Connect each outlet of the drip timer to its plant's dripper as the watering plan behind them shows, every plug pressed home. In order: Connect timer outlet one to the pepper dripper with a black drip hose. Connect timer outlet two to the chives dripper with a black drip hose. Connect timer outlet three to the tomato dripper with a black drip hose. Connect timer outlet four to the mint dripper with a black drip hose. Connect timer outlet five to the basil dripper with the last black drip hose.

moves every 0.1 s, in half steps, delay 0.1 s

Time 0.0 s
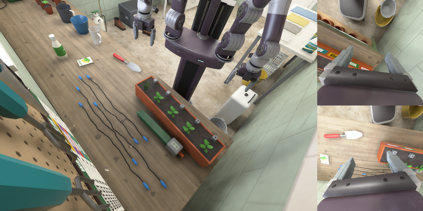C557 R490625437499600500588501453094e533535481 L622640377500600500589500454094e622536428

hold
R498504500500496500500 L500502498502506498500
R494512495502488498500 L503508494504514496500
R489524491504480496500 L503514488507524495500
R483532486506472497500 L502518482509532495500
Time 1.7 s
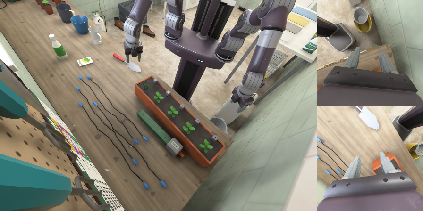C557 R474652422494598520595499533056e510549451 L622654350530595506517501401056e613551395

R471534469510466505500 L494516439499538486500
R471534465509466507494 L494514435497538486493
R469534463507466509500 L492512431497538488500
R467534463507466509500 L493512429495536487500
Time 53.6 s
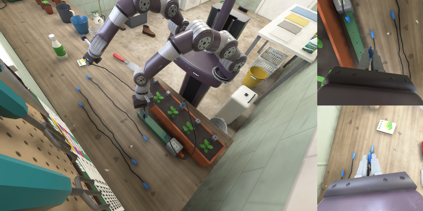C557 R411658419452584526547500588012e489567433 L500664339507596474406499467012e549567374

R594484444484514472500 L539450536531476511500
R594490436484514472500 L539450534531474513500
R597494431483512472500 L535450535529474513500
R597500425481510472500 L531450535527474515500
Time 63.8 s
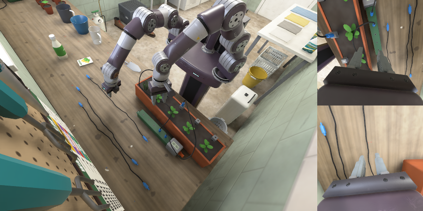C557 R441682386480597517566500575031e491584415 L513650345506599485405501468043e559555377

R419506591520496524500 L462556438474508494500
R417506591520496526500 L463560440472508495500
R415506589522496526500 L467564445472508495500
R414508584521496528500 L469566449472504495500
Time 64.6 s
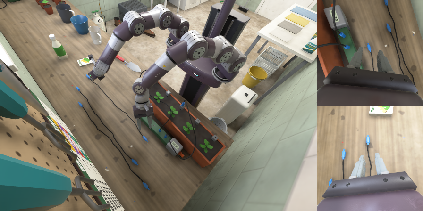C557 R404687422447574541560500580031e478599425 L499678322514586450403501475043e540587371

R434518544517492528500 L498566480474498496500
R453518528514494521500 L503550488482500496500
R475510514509496515500 L505530494490500499500
R492502503 L504514498494500501500
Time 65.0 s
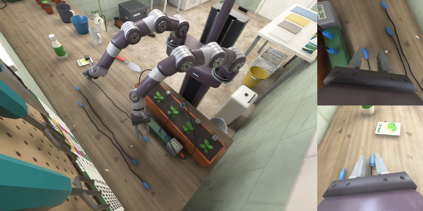C557 R391692430434559546557500582031e475611428 L498690318518577438404501473043e536600372

R500498500
R502498500
hold
hold
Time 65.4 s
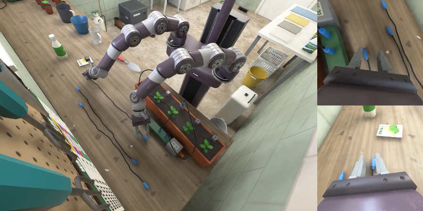C557 R390692430433558546557500582031e475612428 L498691318517575437404500473043e536601372

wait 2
R506496501 L504498498
L506496499
hold
R504496498
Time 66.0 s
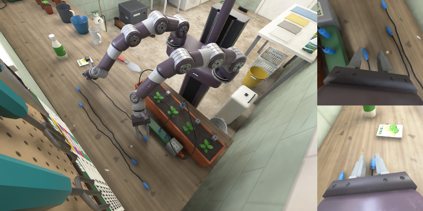C557 R391692430433558546557500582031e475611428 L498691318517575437404499473043e536600372

hold
hold
L510502499510492503492
L514504499520486506500
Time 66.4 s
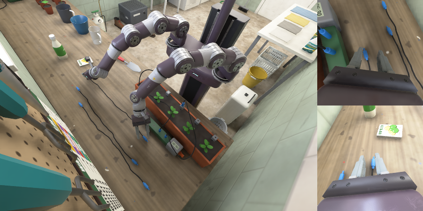C557 R391692430433558546557500582031e475611428 L498691318517576437404500473043e536600371

L512502499516490505500
L508500501508496503500
hold
hold
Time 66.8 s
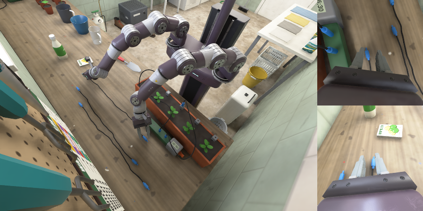C557 R391692430433558546557500582031e475611428 L500692318519582446406500467035e537599369

hold
hold
R504520504500502500500 L502518500500498500500
R503540508500504500500 L502538502
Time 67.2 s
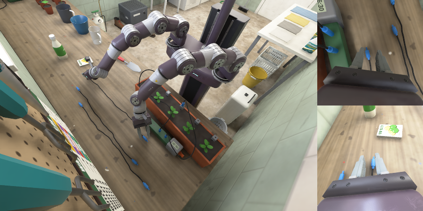C557 R391692430433558546557500582031e475613428 L500692318519582446406500467035e537600369

R503544506 L500542502
R504532502 L500530502
R504516500500500502500 L504516502
R504504500
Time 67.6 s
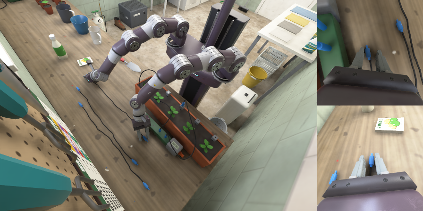C557 R391700431433557547558500581031e475620428 L499700318520582446406500466035e536607369

L504502500
hold
hold
R504502500500500498469 L502500500
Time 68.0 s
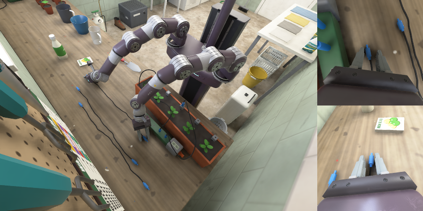C557 R391700431433557548558500581031e475621428 L500700318519582446406500466035e536607369

R504498500
R504498500498500500500
L504498500500500500465
R508496497
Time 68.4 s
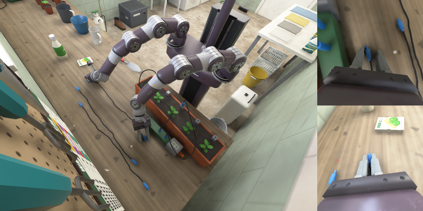C557 R391700431433557548558500581012e475620428 L500700318520582446406500466024e536607369

R511494493
R511494493
hold
hold
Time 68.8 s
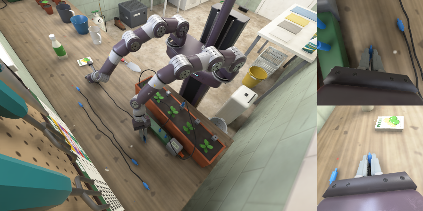C557 R392700430433558547558500581012e476619427 L500700318520582446406500466012e536607369

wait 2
R508470497 L499472508504498502500
R517442492498500498500 L499446516508496503500
R529422491495500493500 L505424529517492508500
R537416491493502489500 L514416540525488510500
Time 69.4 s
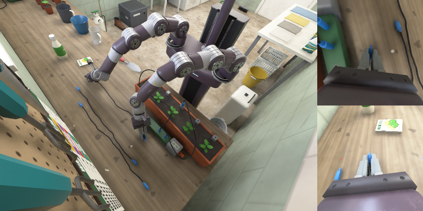C557 R394693428434559546558501582012e477607426 L499693320519584449407500464012e537597370

R539424492493502485500 L518418542531484513500
R537440491491502485500 L521430538533482513500
R535454491491504485500 L521438532533480515500
R535462489491504485500 L523442530533480515500
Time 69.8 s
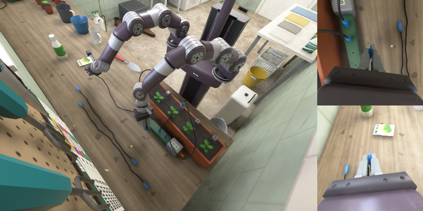C557 R401679426439567543558501581012e481591427 L502678329515594470411499454012e544579369

R535466487489502485500 L526444526531478517500
R535470487489502485500 L524442522528476519500
R537474487489504485500 L524442520526476519500
R538478483489504485500 L525440516526476519500
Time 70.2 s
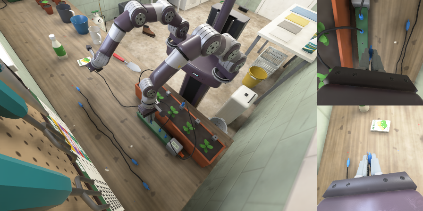C557 R408672424448576539560500580012e484581428 L507666334505600491420499440012e554567367

R536482481489504485500 L523440512524474518500
R536486479489504485500 L523440508522472520500
R538486475487504485500 L524438506520472520500
R541488474487504485500 L526436502518470520500
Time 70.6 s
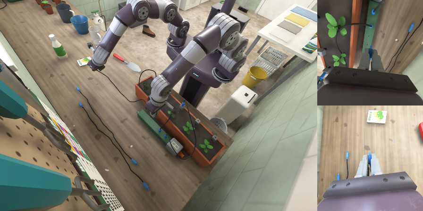C557 R415669419457583534562500578012e486576429 L511654336491599507433499425012e565557366

R541490470487504485500 L526436498516470520500
R541492466488504483500 L527434492512468519500
R542496464488506483500 L527434488510468517500
R544498462487506485500 L528436484510466517500
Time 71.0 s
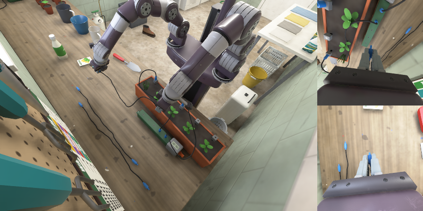C557 R423667413467590527565500576012e488573428 L516640336474596513452499412012e576548368

R544500456487504485500 L528436481508466517500
R547500452485504485500 L530438477505466514500
R549502448485506485500 L534440475503464512500
R549504444485506485500 L537442471503464512500
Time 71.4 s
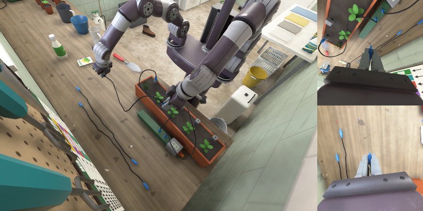C557 R432668403478595520568501574012e491572425 L522628331460591509476499403012e587542372

R552506441486506483500 L539444467503464512500
R554506437484506482500 L542448464501464510500
R557506431482506482500 L546452462499462508500
R561506427482504482500 L552458461499462508500
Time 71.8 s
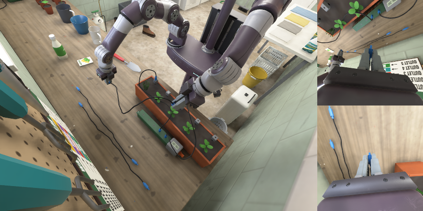C557 R442669390489599511571500570012e493573421 L530616324451587498503500400012e595538378

R568508422482504482500 L558466459499462508500
R572508414480504482500 L564476456497462508500
R577506411478504480500 L570488456495464508500
R579506409478504478500 L576500461495466508500
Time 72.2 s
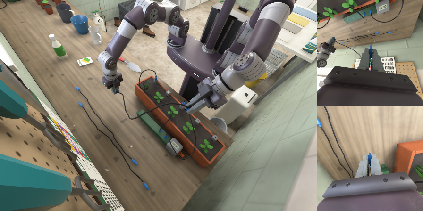C557 R456671373502600498573500568012e496576415 L543610314448584483531500405012e602536382

R579504409476502478500 L584514466495468510500
R581502411476502480500 L587528468495472510500
R582500415476500480500 L589542474493476511500
R582500419476500480500 L590554480491478513500e517502486
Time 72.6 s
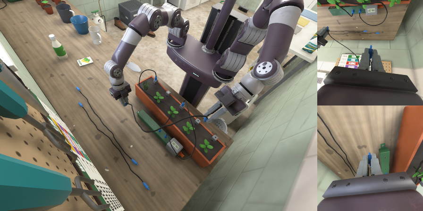C557 R473672353516597482574500567012e500579409 L560614307447579469551501414012e606536383

R577500427476498480500 L589564488489482513500e519506474
R570500434478498480500 L585572494489486513500e522514458
R565504444480498480500 L580580499489490513500e527524444
R561502449480498482500 L576582503487492513500e537534431
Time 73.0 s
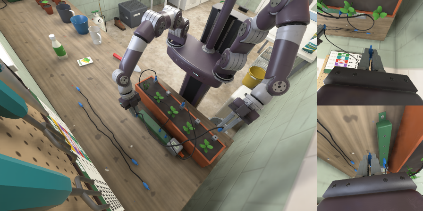C557 R488673338529590468574500568012e504584405 L578628304443570457560501420012e611539375

R556506457481498484500 L570584508487494513500e547544424
R549510466485496487500e505514492 L563586510487496513500e555558425
R536516477489496491500 L545576510491498511500
R523520486493498493500 L527558511493498507500
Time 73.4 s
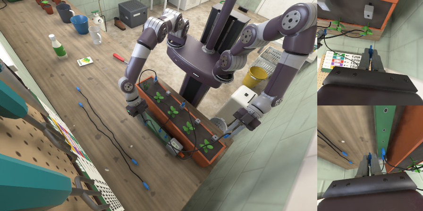C557 R499675329539583460572500569012e506588401 L592645305438560450563500423012e622550360

R511512495494500495500 L513534509
R504506502 L505514507
R500500504
L500500504
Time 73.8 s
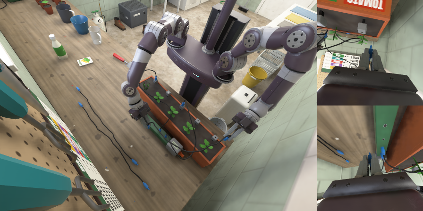C557 R502678328541581457572500569012e505590401 L595652305437558448564500423012e625554357

hold
hold
hold
hold
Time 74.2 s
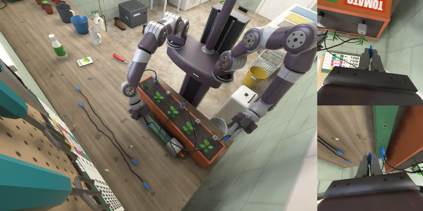C557 R502678328541581457572500570012e506590401 L595652305437558448564500423012e625554357

R498498504 L497496506
R497498506 L497496506
R497498506
L500498504
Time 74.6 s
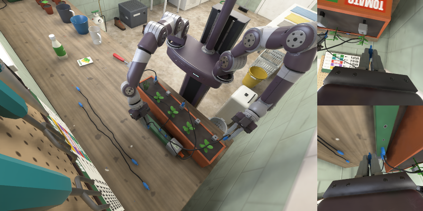C557 R501678328541581457572500570012e505590401 L595652306437558448564500423012e624554357

hold
hold
R514508517 L491504513
R529516533 L482512524
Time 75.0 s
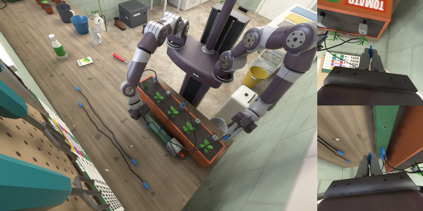C557 R502679329541581457572500570012e506589401 L594653306437558448564500423012e624554357

R536520540 L479516530
R535520537 L481516528
R525522528 L486518521
R516522520 L491518511
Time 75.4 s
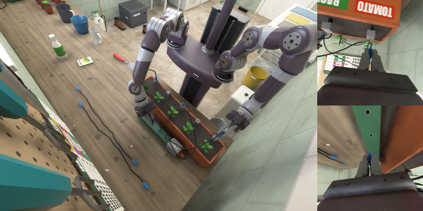C557 R509683336541581457572500570012e508586402 L590657311437557448564500423012e623556357

R509514511 L495512506
R504504504 L500504504500500500500
R502500504
hold
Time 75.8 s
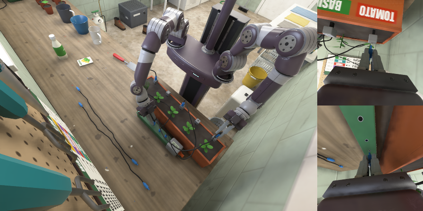C557 R510686337541581458572500570012e508587402 L590658312437558448564500423012e622558357

hold
hold
hold
L500500502
R502500504 L502504502
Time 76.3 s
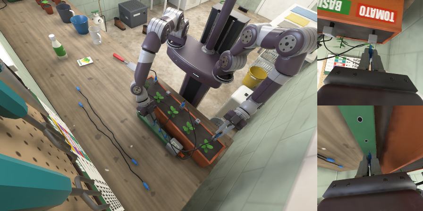C557 R510686337541581458572500570012e508587402 L590658312437558448564500423012e622559357

R502504504 L502506502
R500506504 L500506502
R500508502 L500506502
R500508502 L500508502
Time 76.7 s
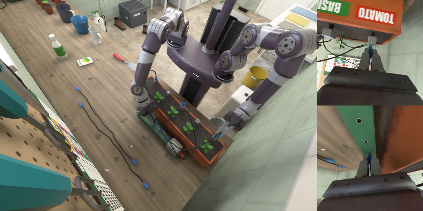C557 R510687337541581458572500570012e508588402 L590660311437557448564500423012e622560357

R500506502
hold
L500502502
hold
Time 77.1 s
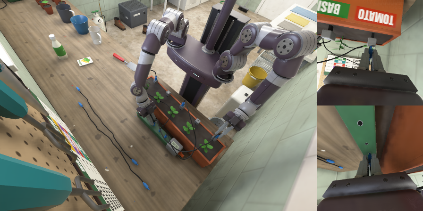C557 R510688337541580457572500570012e508589402 L590661311437557448564500423012e622561357

hold
hold
R500508502e500502498 L500508504e497510508
R500516502e499504494 L500514504e497516506
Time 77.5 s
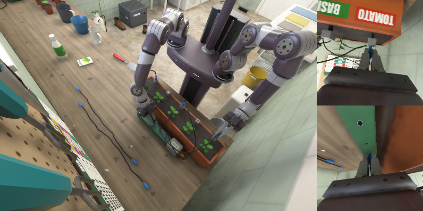C557 R510688337541580457572500570012e508589402 L590661311437557448564500423012e622562357

R500522502e497506492 L498518502e498518502
R500524502 L498522502e498516498
R500524500
hold
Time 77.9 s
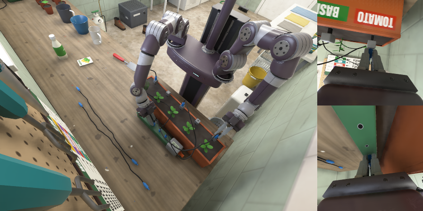C557 R510690337542579456572500570012e507590400 L590663311436556447564500423012e622565358

R500516502
hold
hold
hold
R500510502 L498508502
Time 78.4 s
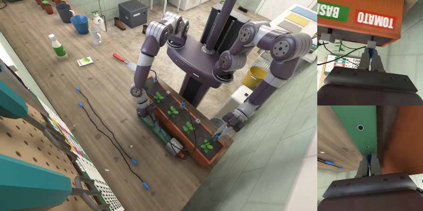C557 R510690337542580456572500570012e507590400 L590663311436556447564500423012e622565358

R500504502 L498502502e495498512
R500500504 L498500502
R500498504 L498496502
R500496504
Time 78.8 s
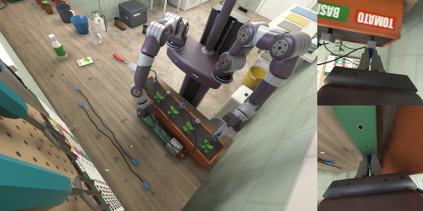C557 R510690337542580457572500570012e507590401 L590663311437557448564500423012e622564360

hold
Re500498498 Le497502506
hold
hold
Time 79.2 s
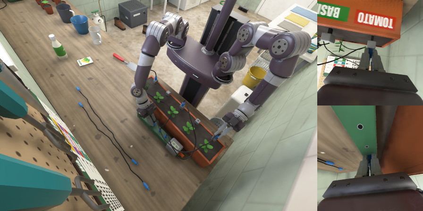C557 R510690337541581458572500570012e507589401 L590663311437558448564500423012e621564361

R500496504498500500522 L500496504498500500522
hold
R500498504
hold
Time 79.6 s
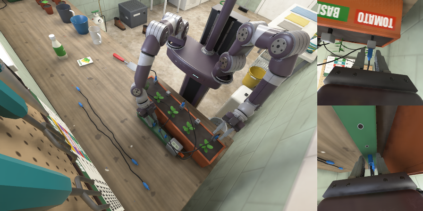C557 R510690337541580457572501570034e507589401 L590663312437558448564499423034e621564361

hold
hold
hold
R482486518502500500500 L517482514502504498500
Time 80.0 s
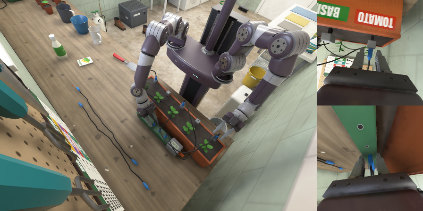C557 R510690337541580457572501570034e507589401 L590663311437558448564500423034e621564361

R463472533504498502500 L534466525507510495500
R450472538507494507500 L540462526511516487500
R447478535511492511500 L540466520514522479500
R449488527513492513500 L533474509514526475500
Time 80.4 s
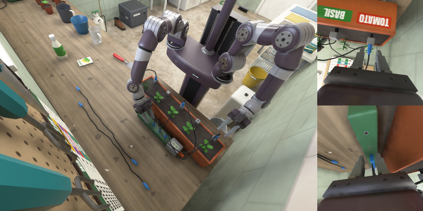C557 R503685343540583461570500571034e504585405 L596656315437564456557500418034e623555367

R454494520511494513500 L528480503514528475500
R460498518511494513500 L522484498514528475500
R462498519511492513500 L520484496513526473500
R462500519511492513500 L516486496511526473500
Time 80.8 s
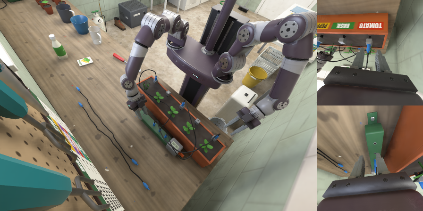C557 R493684347534589470566500575034e502584406 L602653315443578475540500408034e621550367

R462502517511492513500 L513486493508528475500
R466502515511494513500 L511488491506528474500
R467502513511494513500 L509490487505526472500
R467502513511494515500 L507490485505526472500
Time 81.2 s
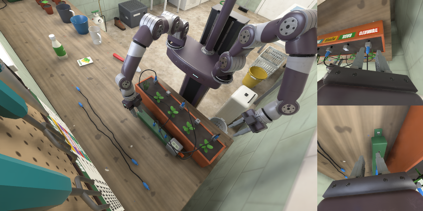C557 R485685350527594479562500578034e500586406 L605650313456589490521500402034e618549365

R468502515511492515503 L503490484502528474503
R468502515509492513500 L501490484502528474500
R468502515509494513500 L499490484500528474500
R468502515509494515500 L498490480498528474500
